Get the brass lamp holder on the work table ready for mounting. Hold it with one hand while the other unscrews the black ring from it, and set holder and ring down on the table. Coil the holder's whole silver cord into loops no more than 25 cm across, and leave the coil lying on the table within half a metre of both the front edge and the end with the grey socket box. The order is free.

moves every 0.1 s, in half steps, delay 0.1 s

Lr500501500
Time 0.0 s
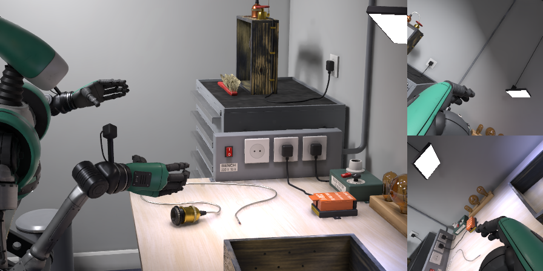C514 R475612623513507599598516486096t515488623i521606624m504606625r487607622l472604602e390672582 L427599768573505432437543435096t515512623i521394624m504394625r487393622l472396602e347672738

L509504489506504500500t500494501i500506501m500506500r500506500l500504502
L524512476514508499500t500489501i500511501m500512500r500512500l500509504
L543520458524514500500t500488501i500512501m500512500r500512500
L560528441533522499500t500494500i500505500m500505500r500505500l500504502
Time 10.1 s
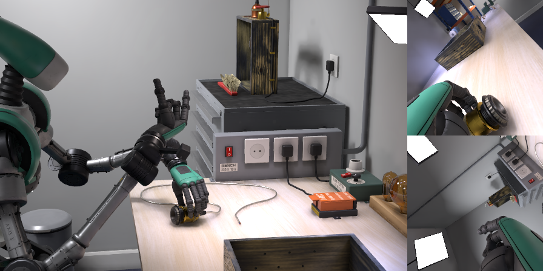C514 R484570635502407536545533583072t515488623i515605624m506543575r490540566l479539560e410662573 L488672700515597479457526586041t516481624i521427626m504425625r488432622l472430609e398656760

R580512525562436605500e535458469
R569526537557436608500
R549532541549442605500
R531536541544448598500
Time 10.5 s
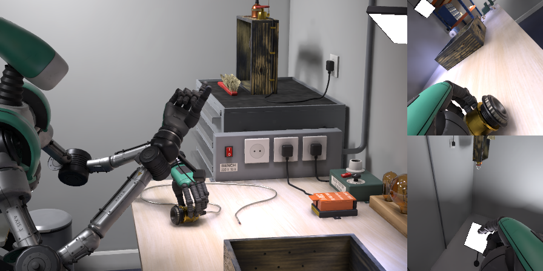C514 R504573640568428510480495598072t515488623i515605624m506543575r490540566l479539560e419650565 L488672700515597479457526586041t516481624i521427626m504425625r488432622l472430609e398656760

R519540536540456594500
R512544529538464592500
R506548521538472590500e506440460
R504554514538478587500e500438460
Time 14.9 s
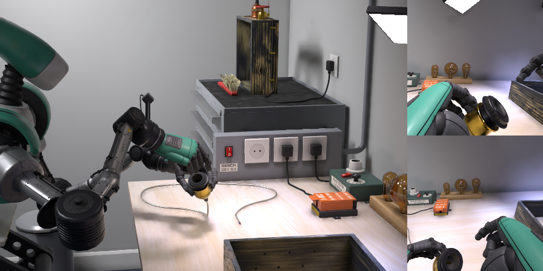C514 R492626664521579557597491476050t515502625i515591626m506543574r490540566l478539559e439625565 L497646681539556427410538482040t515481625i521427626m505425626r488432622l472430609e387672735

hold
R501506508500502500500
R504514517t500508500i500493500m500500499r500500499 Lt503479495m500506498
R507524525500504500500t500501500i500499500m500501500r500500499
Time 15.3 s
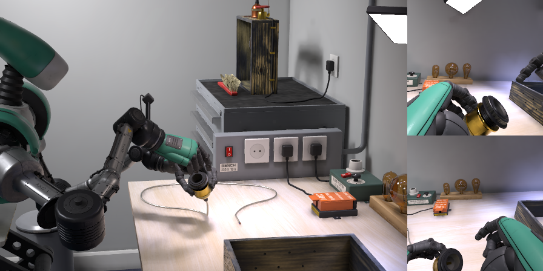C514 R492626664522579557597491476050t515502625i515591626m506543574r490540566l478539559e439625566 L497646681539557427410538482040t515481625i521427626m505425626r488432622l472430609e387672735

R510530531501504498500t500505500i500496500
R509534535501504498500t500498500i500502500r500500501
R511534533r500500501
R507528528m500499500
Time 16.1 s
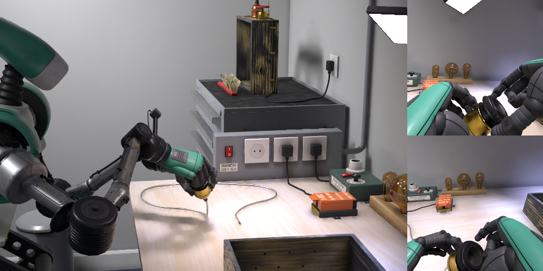C514 R496638675524579557596491473046t516505625i515589626m506543574r490540566l478539559e443632575 L497647681539557427409538482040t515481625i521427626m505425625r488432622l472430609e387672735

hold
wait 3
Rt500504500i500497500
Rt500509500i500491500
Rt500510500i500490500
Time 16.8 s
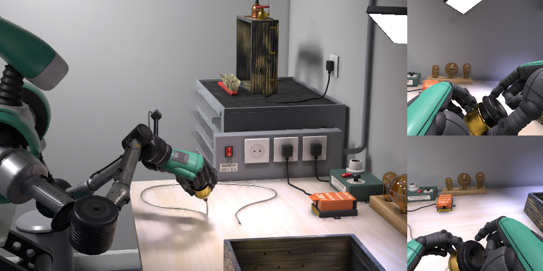C514 R496639676524579557596491473046t516505625i515589626m506543574r490540566l478539559e443632576 L497646681539557427410538482040t515481625i521427626m505425625r488432622l472430609e387672735

Rt499510500i500490500
Rt499499500i500499500
Rt500502499i500496499m500500499r500500499
Rt501507499i501492499m500500497r500500497l501501498
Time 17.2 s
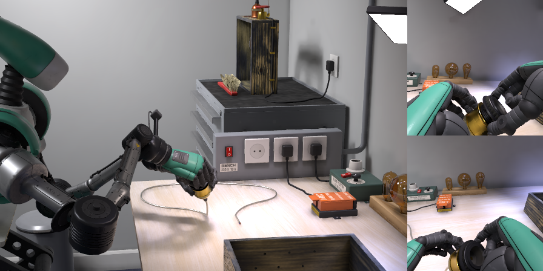C514 R496639676524579557596491473033t515513625i515579626m506543574r490540566l478539559e443632576 L497647681539557427409538482040t515481625i521427626m505425625r488432622l472430609e387672735

Rt501510499i501490499l501501497
R498498499497490492500t500509499m500500497r500500497
R498498499491468476500t500512498i501488498m501500497r500500497l501500498 L500500500
R498498499483444461500m501500497r500500497l501500498
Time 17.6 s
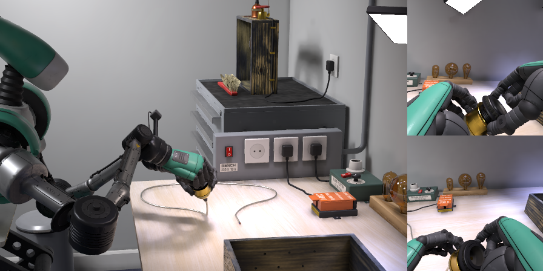C514 R496639676524579557596488475030t516515624i515577625m506543571r490540563l479540557e443632575 L497646681539557427410539482040t516481625i521427625m505425625r488432622l472430609e387672735

R498498499478426446500m500500497r500500497l500500498e460470430
R498498499476418439500t499511499m500500497r500500497l500500498
R498500499475416441500
R498500499480426450500m500500497r500501497l500501498
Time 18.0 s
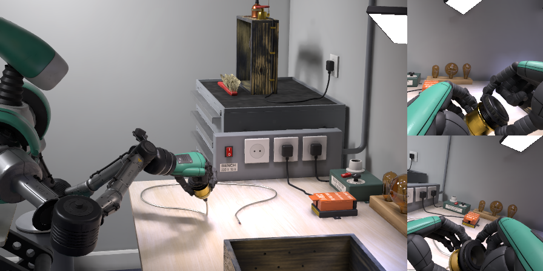C514 R496639676524579556586456526028t515517624i515576625m506543567r490540560l479540554e436627562 L497646681539557427410539482040t516481625i521427625m505425625r488432622l472430609e387672735

R500496497489452467500
R500496497496474480500
R498496499498482487500m500501498r499501499l500501499
R499496502496484489500e507462498
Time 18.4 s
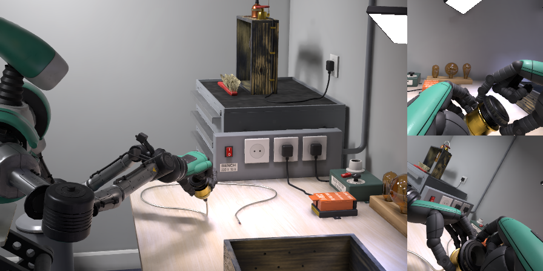C514 R496639676524579557555441559028t515517624i515576625m506543564r491541557l479541552e435618558 L497647681539557427410539482040t516481625i521427625m505425625r488432622l472430609e387672735

R500498500496484489500
R497498500495484488500t501511499m500501499r500502499
R498498499495484488500e506460502
R500498497495484490500
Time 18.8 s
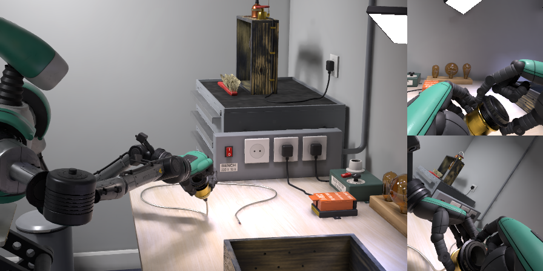C514 R496639676524579557542439567029t515516624i515576625m506545563r490542556l478541551e436609558 L497646681539557427410539482040t516481625i521427625m505425625r488432622l472430609e387672735

R500498500495484490500e503496503
R499498502495484488500
R499498502493478483500
R498498499488464474500
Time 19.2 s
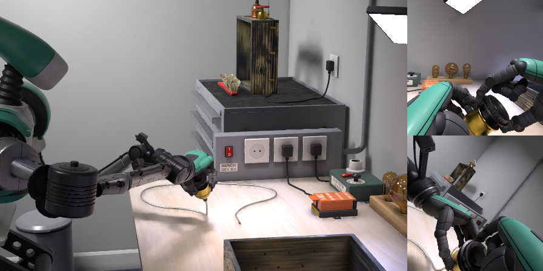C514 R496639676524579557527439574029t515516624i515576625m506545562r490543556l478541551e437611559 L497647681539557427410538482040t516481625i521427625m505425625r488432622l472430609e387672735

R498498499487452467500
R498498499486444461500
R500498500481432452500
R500498500476420442500
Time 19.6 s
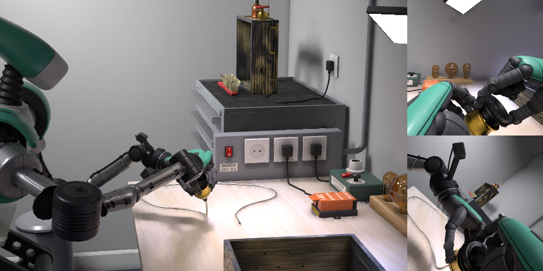C514 R496639676524579557490444582029t515516624i515576625m506545562r490543556l478541551e439620563 L497646681539557427410539482040t516481625i521427625m505425625r488432622l472430609e387672735

R500498500473414437500e550488568
R498500499473412437500
R498498499473412437500e544462574
R498498499473414439500
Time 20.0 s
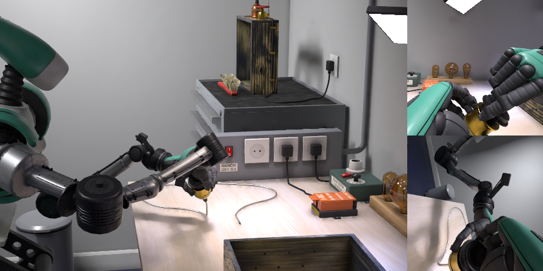C514 R496639676524578557425478562029t515516624i515576625m506545562r490543556l478541551e448620577 L497647681539557427409538482040t516481625i521427625m505425625r488432622l472430609e387673735

R497498500474424445500
R497500500479438455500
R500498500488464474500
R500498497495488490500
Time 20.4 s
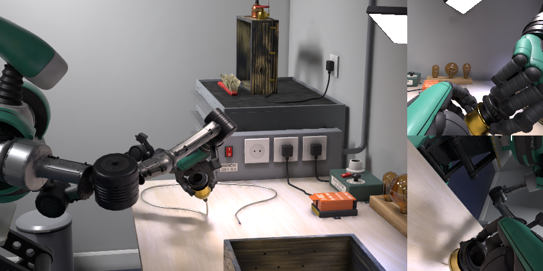C514 R496639676524578558403521511029t515516624i515576625m506545562r490543556l478541551e454612590 L497647681539557427410539482040t516481625i521427625m505425625r488432622l472430609e387672735

R500498497
hold
Rt501509499i501492499 Lt501479495i500513497m499505499
Rt500503500i500497500
Rt500499500i500501500
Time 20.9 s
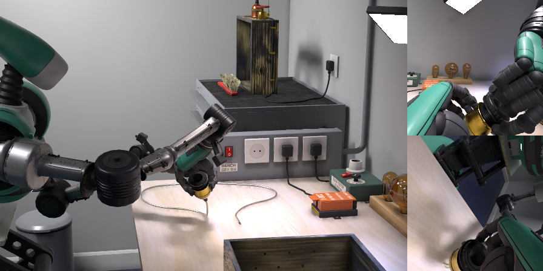C514 R496639676524578557403526506030t515516624i516576625m506545562r490543556l478541551e455611591 L497647681539557427410539482040t516481624i521427625m504425625r488432622l472430609e387672735

Rt500499500i500501500
Rt500498500i500501500
Rt500498500i500502500
Rt500495500i500505500m500499502r500499501l500499501
Rt500493500i500509500m500499506r500500503l500499504
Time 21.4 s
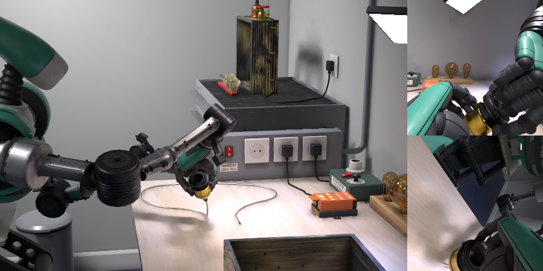C514 R496639676524578557404526506035t515513625i515579625m506545562r490543556l478541551e455611591 L497647681539557427409538482040t515481624i521427625m504425625r488432622l472430609e387672735

Ri500507500m500500507r500499504l500499503
Rt500497500m500500506r500497504l501499506
R500500500502506504500m500500506r500498505e500496494
R499500502510536528500r500500504l501499504
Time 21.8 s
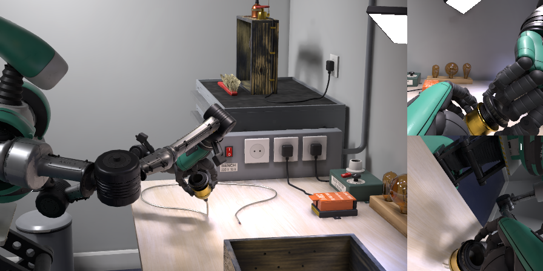C514 R496639676524578557403524507044t515506625i515587625m506544571r490540562l479539558e455611590 L497647681539557427409538482040t515481624i521427625m504425625r488432622l472430609e387672735

R498500499522570551500r500501503
R500500497527588563500m500500501r500500502e467544431
R500498497528592565500
R498498499528592565500r500499501
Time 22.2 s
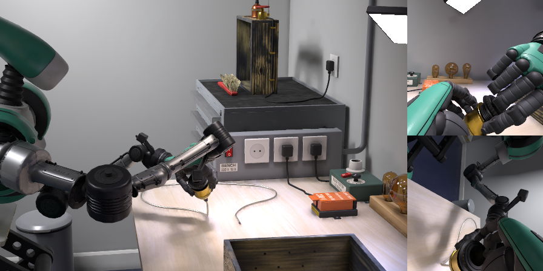C514 R496639676524579556417486555044t515506625i515587625m506544573r490541565l479539559e451617582 L497647681539557427409538482040t515481624i521427625m504425625r488432622l472430609e387672735

R497498500528590565500m500500501r500500501e447522421
R498498499528590565500r500500501
R498498499528586562500
R497498500521562543500e469476457
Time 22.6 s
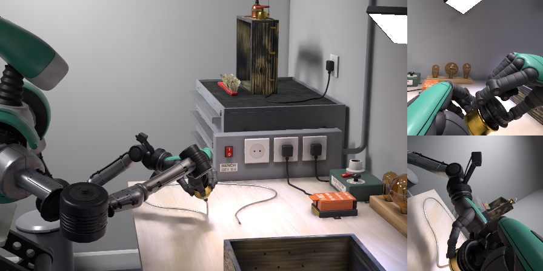C514 R496639676523580556493444583044t515506625i515587625m506544574r490540566l479539559e439621563 L497647681539557427409538482040t515481624i521427625m504425625r488432622l472430609e387672735

R497496500513534522500
R500498500507520514500
R500502500505518512500
R500498500506518511500
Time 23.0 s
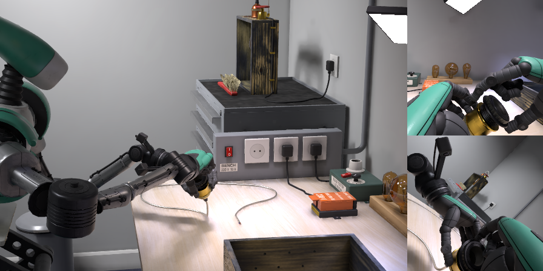C514 R496639676524579557516439578044t515506625i515587625m506544574r490540566l479539559e437617560 L497647681539557427409538482040t515481624i521427625m504425625r488432622l472430609e387672735

R499498502506518511500
R500498500505516512500
R500498500504516511500
R500500500504518511500
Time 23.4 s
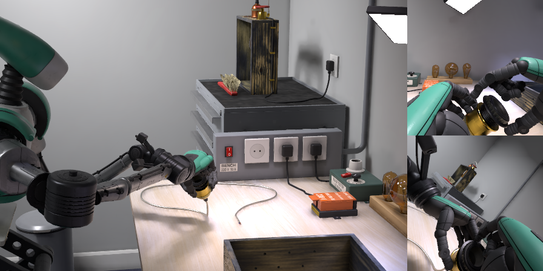C514 R496639676524579557531438572044t515506625i515587625m506544574r490540566l479539559e436611558 L497647681539557427410538482040t515481624i521427625m504425625r488432622l472430609e387672735

R497498500505516512500e500480497
R496500502507520517500e494528495
R497502500509532524500
R503498497510540528500
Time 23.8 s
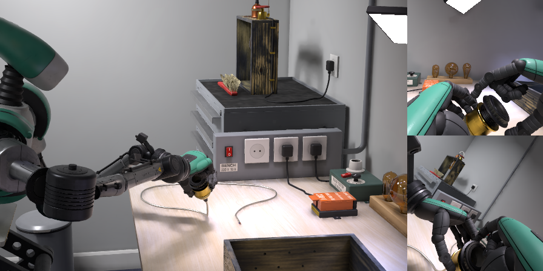C514 R495639676523579557547440564044t515506625i515587625m506544574r490540566l479539559e436608558 L497647681539557427409538482040t515481624i521427625m504425625r488432622l472430609e387673735

R504496495512542529500
R503496500515546532500
R500498503520562544500
R500500500525582557500
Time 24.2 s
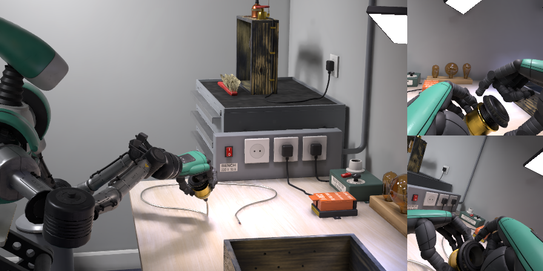C514 R496639676523579557578450537044t515506625i515587625m506544574r490540566l479539559e435621559 L497646681539557427410538482040t515481624i521427625m504425625r488432622l472430609e387672735

R500498500525590562500
R499498502524586561500
R496500502514554539500
R496500502502520515500
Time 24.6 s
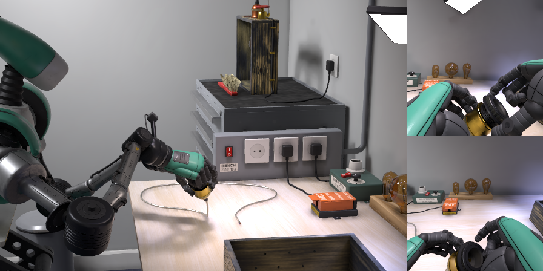C514 R496638676524578558596488476044t515506625i515587625m506544574r490540566l479539559e442631572 L497647681539557427409538482040t515481624i521427625m504425625r488432622l472430609e387672735

hold
hold
hold
hold
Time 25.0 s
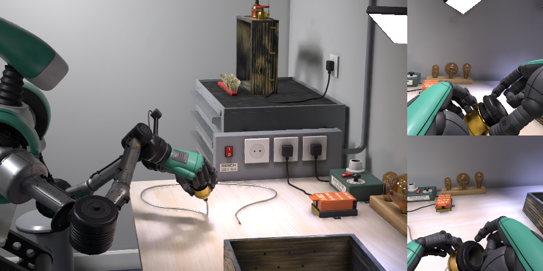C514 R496638675524579557596491472044t515506625i515587625m506544574r490540566l479539559e443632576 L497647681539557427410538482040t515481624i521427625m504425625r488432622l472430609e387672735

R499500502
R499500502
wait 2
Rt500504500i500493500
Rt500510500i500488500
Rt500510500i500488500
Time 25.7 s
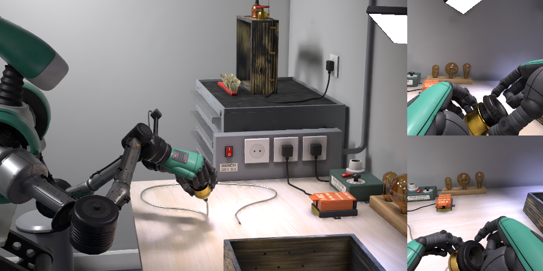C514 R496638676524579557596491472040t515508625i515583625m506544574r490540566l479539559e444632576 L497647681539557427409538482040t515481624i521427625m504425625r488432622l472430609e387672735

Rt500510500i500495500
Rt500499500i500498500
Rt500503499i500493499m500500498r500500498l500500498
Rt500508499i501489499m500500497r500500497
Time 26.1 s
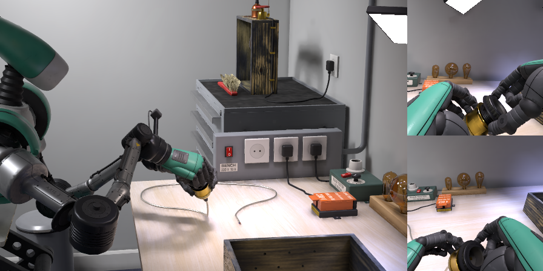C514 R496638676524579557596491472033t515514625i515579625m506544574r490540566l479539559e444632576 L497647681539557427410539482040t515481624i521427625m504425625r488432622l472430609e387672735

Rm500500497l501500497
R499498502498488490500t500512499i501487499m500500497r500500497e493490483
R500498500491468476500t501512498m500500497r500500497l501501497
R498498499483444461500i501488498m500500497r500500497
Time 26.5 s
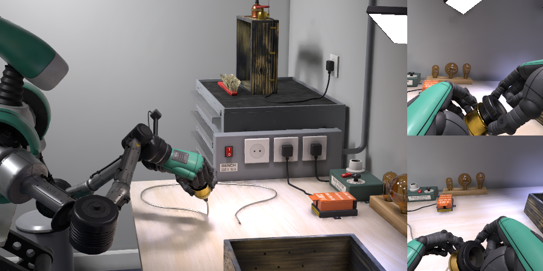C514 R496639676524579557596489475031t515514624i515576625m506544571r490540563l479539556e443631575 L497646681539557427410539482040t515481624i521427625m504425625r488432622l472430609e387672735

R498498499478426446500m500500497r500500497l500500498
R498498499476416439500m500500497r500500497l500500498
R497500500476416442500e473448446
R498498499481428449500m500500497r500501498l500501498
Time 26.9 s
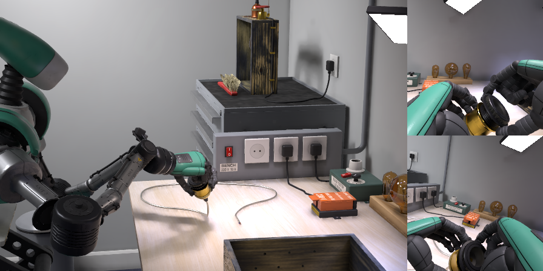C514 R496639676524579556586456527030t515515624i515575625m506544567r491540559l479540554e436626562 L497646681539557427410539482040t515481624i521427625m504425625r488432622l472430609e387672735

R500496497489454467500 Lt504479495i499513497m501506499
R500496497496474480500
R500496497496482486500t500511499m500501498r499501499l500501499
R498496499496484489500
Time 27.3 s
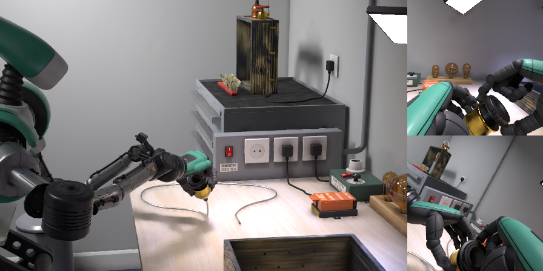C514 R496639676524579557555441559030t515515624i515575625m506544564r491541557l479540552e435617558 L497647681539557427410539482040t515481624i521427625m504425625r488432622l472430609e387672735

R497498500496484489500
R497498500496482489500r500502499l500501500
R500498500496484489500
R501498498494486489500e506474502
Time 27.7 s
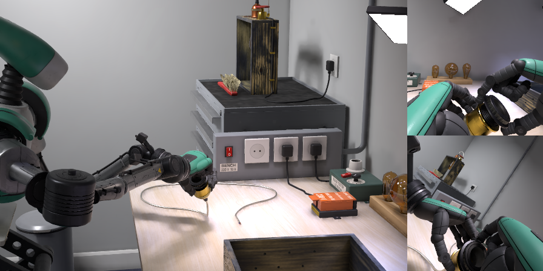C514 R496639676523579557540439568030t514515624i515575625m506545563r490543556l478542551e437606558 L497646681539557427410539482040t516481624i521427625m505425625r488432622l472430609e387672735

R498498499494486489500e502500501
R498498499496484489500e498520499
R499496502495478485500
R497500500490464475500
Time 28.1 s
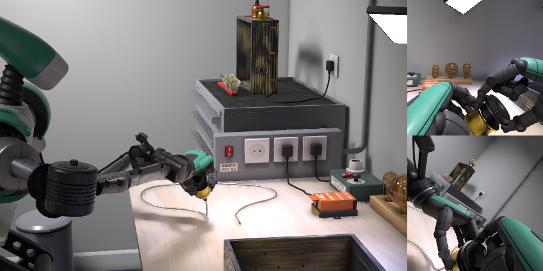C514 R496639676524579557527438574030t515515624i515575625m506545563r490543556l478542551e437610559 L497646681539557427410539482040t517481624i521427625m505425625r488432622l472430609e387672735

R498498499487452467500
R498498499485446460500
R500498500481434452500
R500498500478422443500
